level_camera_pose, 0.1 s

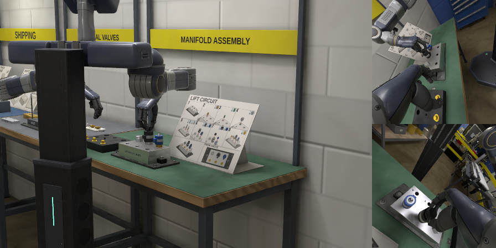R -161 423 2244, 0 100 0, -66 0 -75, 23, tips 16 28 124, 24 65 125, 6 66 125, -10 43 56, -22 42 51. L -434 391 2328, 0 100 0, -94 0 35, 50, tips 15 -14 125, 24 -79 125, 7 -79 125, -10 -40 66, -22 -39 60. Base. Camera 571, 0 18 98, 100 0 0
R460606811500600500434500425023t500500500i500500500m500500500r500500500l500500500 L391598832500600500406500535050t500500500i500500500m500500500r500500500l500500500 B500500500

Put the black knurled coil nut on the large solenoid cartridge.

R460606811500600500428500430009t499501500i500502501m500501501r500499502l500499502
